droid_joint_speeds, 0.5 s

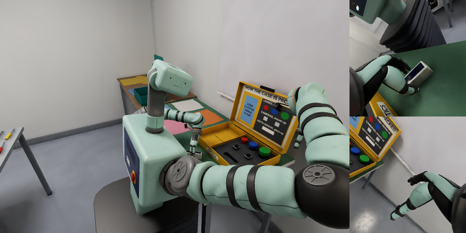R joints 143 92 -109 113 -107 83 -156, 484 -282 1181, 0 0 -100, 100 0 0, 81, tips 13 -10 103, 18 89 104, 3 90 105. L joints 40 66 -41 114 136 -99 -52, 345 219 839, 0 0 -100, 64 77 0, 46, tips 13 -10 105, 18 -69 106, 3 -69 106. Torso joints 221. Base. Camera -116 -555 1556, 36 81 -46, 90 -43 -4

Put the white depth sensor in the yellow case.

[0.00, 0.00, 0.00, 0.00, 0.00, 0.00, 0.00, 0.00, 0.000, 0.000, 0.000, 0.000, 0.000, 0.000, 0.000, 0.000, 0.000, 0.00, 0.00, 0.00, 0.00, 0.00, 0.00, 0.00, 0.91, 0.000, -0.015, -0.002, 0.000, 0.019, -0.001, -0.001, 0.018, -0.001, 0.000, 0.000, 0.000, 0.000]
